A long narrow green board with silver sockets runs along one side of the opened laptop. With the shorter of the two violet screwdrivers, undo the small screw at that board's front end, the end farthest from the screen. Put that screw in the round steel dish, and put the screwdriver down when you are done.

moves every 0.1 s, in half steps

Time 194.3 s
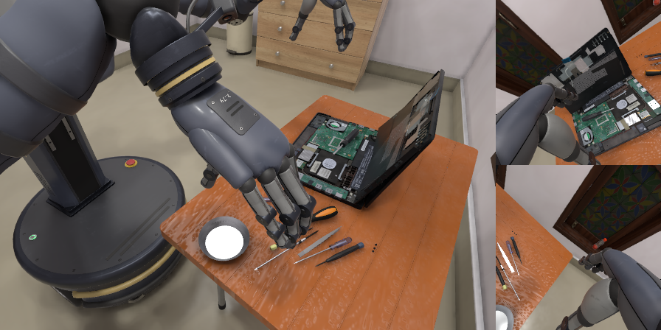C543 R501564300500600500587500451096t515488623i521606624m504606625r487607622l472604602e417552275 L541556413500600500413500549096t515512623i521394624m504394625r487393622l472396602e491556483

hold
Rm500498500
Ri498500500m500481499r500489501l500498501
Ri496500500m500456485r500458494l502476507
Ri495500500m502445462r502436467l506446496
Rm502458456r503449447l507439468
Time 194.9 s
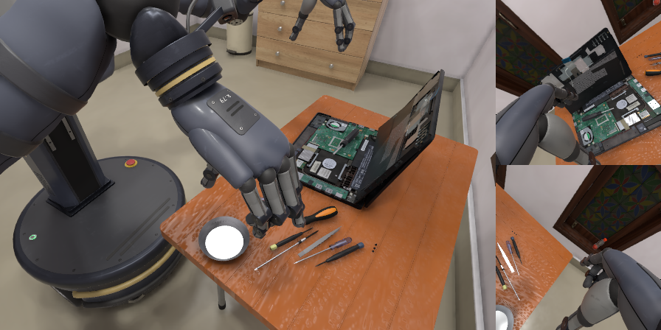C543 R501564300500600500587500451076t515488623i517605624m505553600r488551603l476564606e417552275 L541556413500600500413500549096t515512623i521394624m504394625r487393622l472396602e491556483

Ri498500500m502482468r502476456l504462454
Rl502488463
Rm500499494l500500483
Rm500500496r500501495l501500494
Rr500500498 Lm500502500
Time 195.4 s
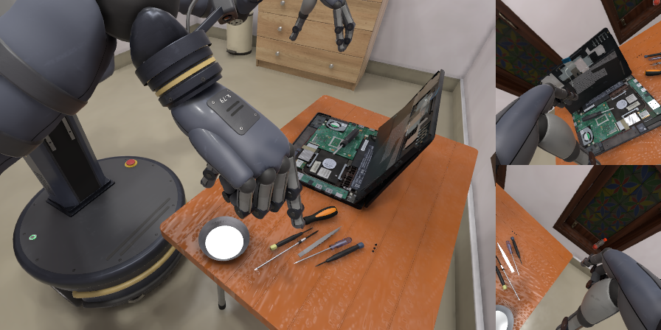C543 R501564300500600500587500451072t515488623i516605624m506544575r490540568l479539560e417552275 L541556413500600500413500549096t515512623i521394624m504394625r487393622l472396602e491556483

Rm500500498r500500498 Li498500500m500519499r500511501l500502501
Rr500500498 Li496500500m500544485r500542494l502524507
Rr500500498 Li495500500m501555462r502564467l506554496
Lm502542456r503552448l507561468
Li498500500m502518468r502524456l504538454
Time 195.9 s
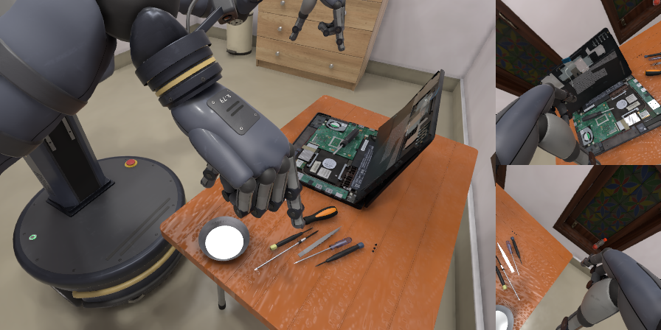C543 R501564300500600500587500451072t515488623i516605624m506544574r490540566l479539559e417552275 L541556413500600500413500549072t515512623i516396624m505455585r490460581l478458587e491556483

Ll502512463
Lm501501494r500500495l500500483
Rt500501500i500499500 Lt500499500i500501500m500500496r500499495
R501504504499494498500t500509501i500491501 L499500498t500491501i500509501
R503512513499486498500t500511501i500488501 L496502498500502500500t500487501i500512501
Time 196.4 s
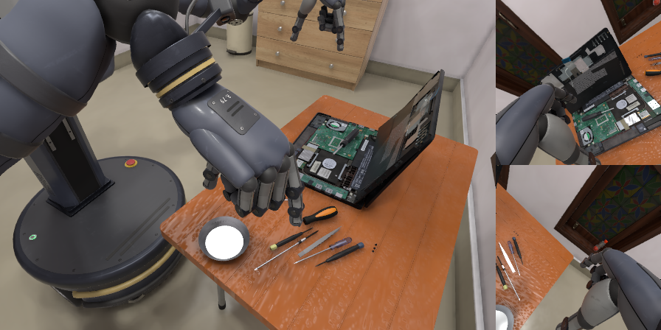C543 R501565301501600499589499454064t515493624i516599625m506544574r490540566l479539559e417553275 L541556413500600500413500550064t515507624i516401625m506456575r490460567l478461560e491556483

R509524526496474498500t500514500i499484496 L493506495500504500500t500486499i500515495r500500499
R515534540492458496500t500512494i500486489 L491508492500506500500t500488493i500514489
R517542548491448495500t500513487i501486483 L485512489500510500500t500487486i500514483
R515544550489446493500t500512484i501489487 L483514486500512500500t501489485i501511488
R516546551491444492500t501510487i501490493 L479516484500514500500t501488489i501510494
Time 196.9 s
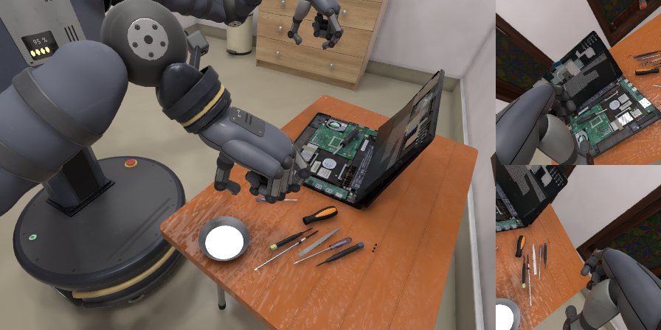C543 R505575313506599492600493496031t516514611i516576608m506544574r490540566l479539559e415558276 L537559410500600500418500557031t516486610i516424608m506456575r490460566l478461560e490558483

R516546551492444494500t502513494i501491499 L475520482500516500500t501489495
R516546551491444495500t500504498i500499499 L473522480500516500500t500493497i501505498m500500498r500500499l501499499
R516546551491444495500t501512497i502491497m500500497r500501498l500501498 L472524479500516500500t500497499i500504500m500501500r500501500
R518548550492444494500t500501500i500498500m501500500r500501500l500501500 L472524476500518500500i500503500r500501500
R517546548492444494500t500501500m500500501l500500501 L472524476498520501500m500500501r500500501
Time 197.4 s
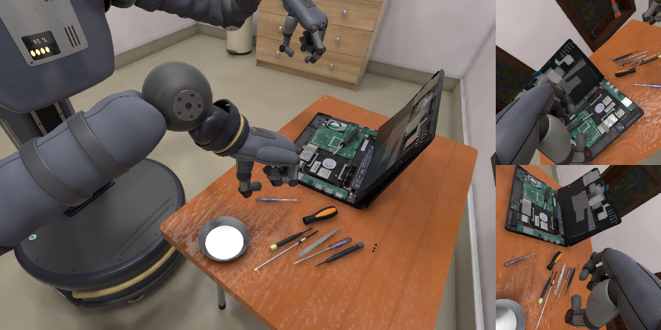C543 R510588327516598490587490548015t517525606i518567607m506544573r490540565l479540559e416564279 L530566404500600500428500570019t516477606i517431608m506457575r490460566l479461559e489561484

R515546550489444493500t500499501i499501502r500500501 L472522479498518501500t500498500r500499500
R516546551489444493500t500506498i501493497m500500499r500500499l500500499 L472522479500518500500t501492498i502509497m500500498r500499498l500500499
R518546550492444494500t500501500i500499500m500500501r500499500l501500500 L474522478500518500500t501498500i500500499m500500499r500500499l500500501
R517548548492444494500i500502500m500500501 L474524478500518500500i500498500r500500501
R517550548489446493500m500500501r500500501l500500501 L475522482500516500500m500500501r500500501
